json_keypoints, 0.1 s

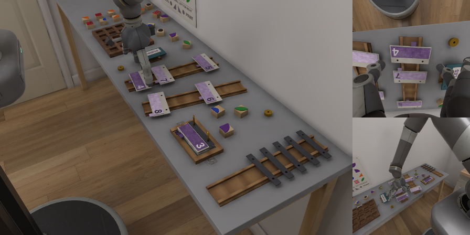R 515 184 60, 3 1 -100, 2 100 1, 135, tips 0 -80 176, 30 124 157, 0 78 178, -30 125 157. Camera 297 -844 723, 23 72 -66, 93 -36 -7
{"arm": {"points": [511.3, 182.9, 179.4, 513.9, 107.1, 58.4, 516.6, 261.8, 60.6], "thumb": [0.0, -80.3, 176.0], "index": [30.3, 124.5, 157.2], "middle": [0.0, 77.7, 177.9], "ring": [-30.3, 124.7, 156.7]}}

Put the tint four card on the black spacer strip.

{"arm": {"points": [510.6, 182.0, 173.3, 513.0, 105.9, 52.4, 515.9, 260.9, 54.3], "thumb": [0.0, -80.5, 175.9], "index": [30.3, 124.8, 157.4], "middle": [0.0, 77.8, 177.8], "ring": [-30.3, 124.4, 156.6]}}
